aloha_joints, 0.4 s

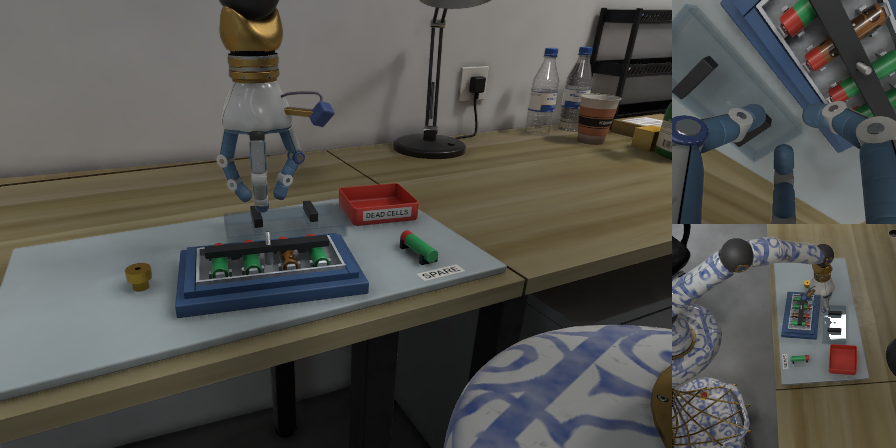R joints 15 48 23 78 -21 58 -75, 617 -17 96, 1 -1 -100, 6 100 -1, 35, tips 0 -25 146, 22 13 146, -22 13 146. Torso joints 520. Base. Camera 92 300 326, 69 -59 -41, -64 -76 1
[0.270, 0.838, 0.403, 1.365, -0.369, 1.004, -1.304, 0.25, 0.000, -0.025, 0.146, 0.022, 0.013, 0.146, -0.022, 0.013, 0.146, 0.520, 0.000, 0.000, 0.000]

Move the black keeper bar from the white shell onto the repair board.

[0.155, 0.681, 0.250, 1.600, -0.215, 0.882, -0.623, 0.24, 0.000, -0.025, 0.146, 0.023, 0.013, 0.146, -0.022, 0.013, 0.147, 0.520, 0.000, 0.000, 0.000]
